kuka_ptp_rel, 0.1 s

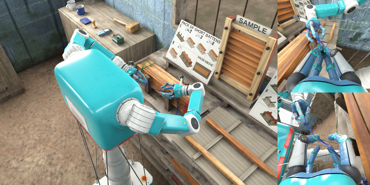R joints 44 17 -39 62 112 -85 106, 412 -3 1011, -48 82 -32, -8 -41 -91, 34, tips 0 -24 123, 23 0 123, 0 24 123, -24 0 123. L joints 41 68 -77 126 34 4 155, 345 99 1057, 27 -93 -27, -63 -38 67, 0, tips 0 4 125, 7 0 127, 0 -5 127, -6 0 128. Torso joints 592. Base. Camera -320 -792 2093, 40 58 -71, 79 -62 -6

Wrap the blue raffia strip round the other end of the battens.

; hold
